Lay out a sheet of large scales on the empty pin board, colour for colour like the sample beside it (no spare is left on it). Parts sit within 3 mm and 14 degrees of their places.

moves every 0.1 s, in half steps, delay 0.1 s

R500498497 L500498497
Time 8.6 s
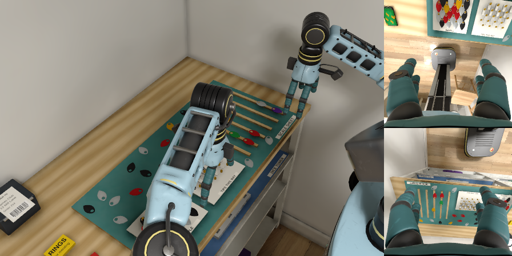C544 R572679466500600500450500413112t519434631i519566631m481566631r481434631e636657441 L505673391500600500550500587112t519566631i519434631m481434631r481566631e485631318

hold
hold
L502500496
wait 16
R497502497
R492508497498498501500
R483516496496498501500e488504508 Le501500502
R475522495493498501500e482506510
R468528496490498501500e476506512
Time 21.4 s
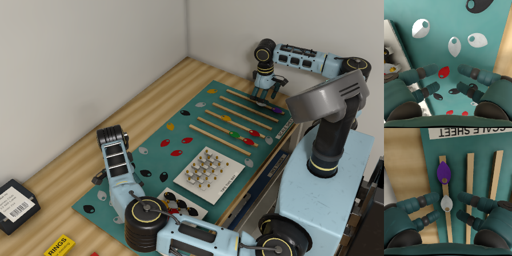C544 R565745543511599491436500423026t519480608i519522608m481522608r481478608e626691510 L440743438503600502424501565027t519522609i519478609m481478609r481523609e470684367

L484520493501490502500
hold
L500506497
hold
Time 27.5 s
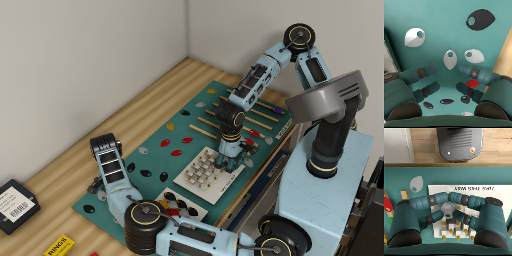C544 R526745459508600496442502419000t519494608i519507609m481515609r481485609e574659507 L435748436502600503418500558027t519522609i519478609m481478609r481522609e470686367

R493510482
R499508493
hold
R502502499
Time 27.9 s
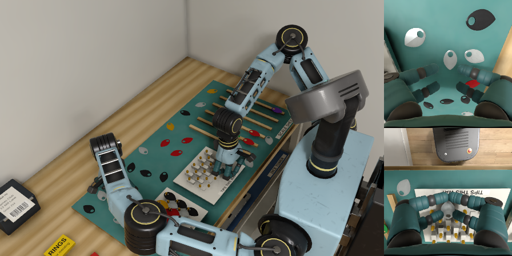C544 R524747454508600495442500419000t519494608i519507609m481515609r481485609e569659505 L435748436502600503418500558027t519522609i519478609m481478609r481522609e470686367

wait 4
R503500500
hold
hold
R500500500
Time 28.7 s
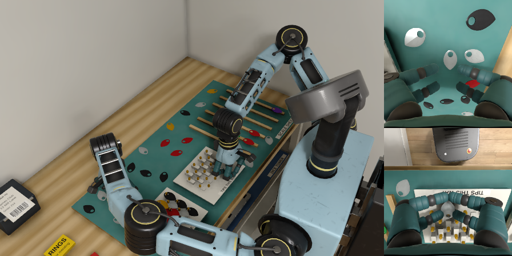C544 R524747454508600495442500419000t519494608i519507609m481515609r481485609e570659506 L435748436502600503418500558027t519522609i519478609m481478609r481522609e470686367

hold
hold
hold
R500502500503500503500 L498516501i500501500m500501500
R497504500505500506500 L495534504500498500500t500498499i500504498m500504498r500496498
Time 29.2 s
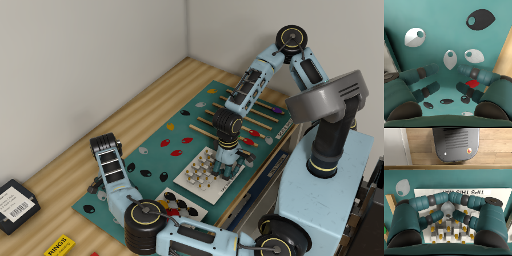C544 R524747455508600495442500419000t519494608i519507609m481515609r481485609e570659506 L435748436502600503418500558027t519522609i519478609m481478609r481522609e470686367

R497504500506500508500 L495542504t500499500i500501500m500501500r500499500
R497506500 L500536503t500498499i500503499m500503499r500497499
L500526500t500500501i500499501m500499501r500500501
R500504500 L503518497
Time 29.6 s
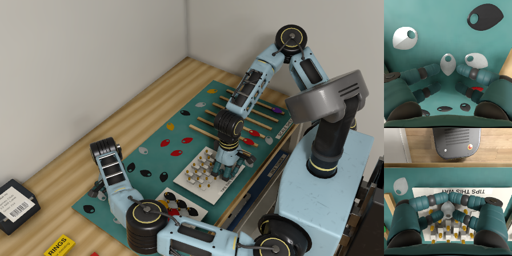C544 R523748455504600497442500419000t519494608i519507609m481515609r481485609e569658505 L435754437502600503418500557023t519520609i519481609m481481609r481520609e471688369

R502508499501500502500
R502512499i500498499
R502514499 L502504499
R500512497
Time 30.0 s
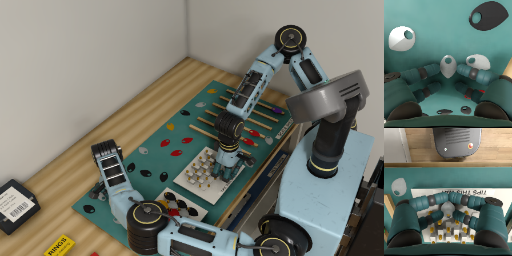C544 R523749455504600498442500419000t519494608i519507609m481515609r481485609e568659505 L435755437502600503418500557024t519520609i519480609m481480609r481520609e471689369

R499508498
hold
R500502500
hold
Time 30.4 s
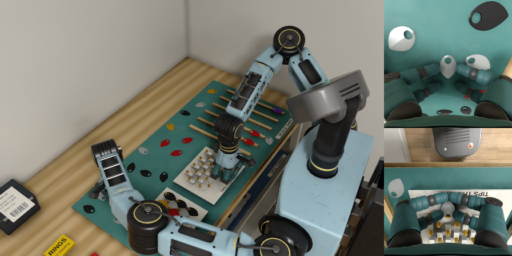C544 R523751455504600498442500419000t519494608i519507609m481515609r481485609e567659505 L435755437502600503418500557024t519520609i519480609m481480609r481520609e471689369

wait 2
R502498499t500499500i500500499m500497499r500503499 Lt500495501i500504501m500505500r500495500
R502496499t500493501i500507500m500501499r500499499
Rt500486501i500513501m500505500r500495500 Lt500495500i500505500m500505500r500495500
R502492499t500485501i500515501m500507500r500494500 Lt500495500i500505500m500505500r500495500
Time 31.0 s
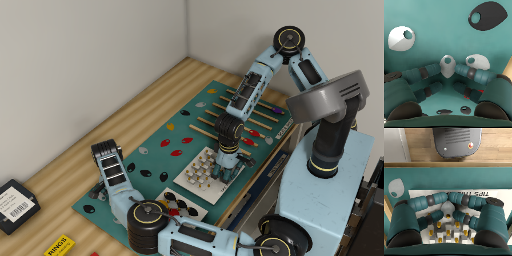C544 R523751455504600498442500419003t519490609i519510609m481515609r481484609e568659505 L434755437501600502418500557018t519517609i519482609m481483609r481517609e471689369

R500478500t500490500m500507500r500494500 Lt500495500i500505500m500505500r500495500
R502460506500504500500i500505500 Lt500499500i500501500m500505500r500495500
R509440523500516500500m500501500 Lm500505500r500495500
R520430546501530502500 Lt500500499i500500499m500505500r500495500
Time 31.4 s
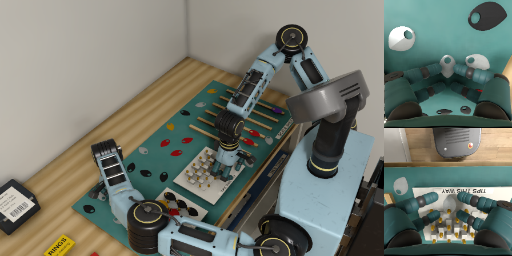C544 R523747456504600498441500419028t519478609i519522610m481522609r481478609e569658505 L434755437501600502418500557016t519515610i519483610m481488609r481511609e471689369

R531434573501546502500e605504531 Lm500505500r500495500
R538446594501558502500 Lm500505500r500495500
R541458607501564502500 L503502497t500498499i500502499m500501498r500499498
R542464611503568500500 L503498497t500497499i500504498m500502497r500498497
